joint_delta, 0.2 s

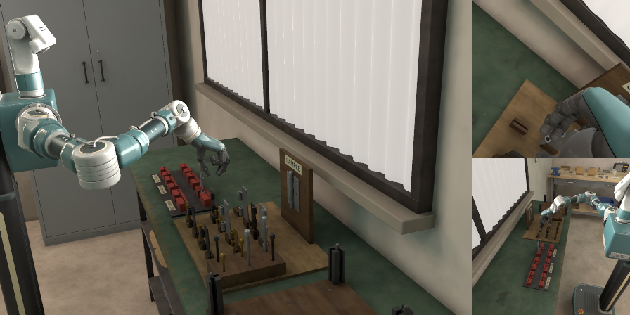R joints 79 69 -74 116 61 -72 49, 541 -246 951, 1 -1 -100, 100 2 1, 17, tips 15 31 124, 24 63 126, 7 63 125, -10 40 66, -22 39 60. Torso joints 628. Base. Camera 187 -1647 1490, 28 90 -33, 95 -31 -6

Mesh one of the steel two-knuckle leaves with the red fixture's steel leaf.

R485566515466548548416501t500500500i500500500m500500500r500500500l500500500 B500500500
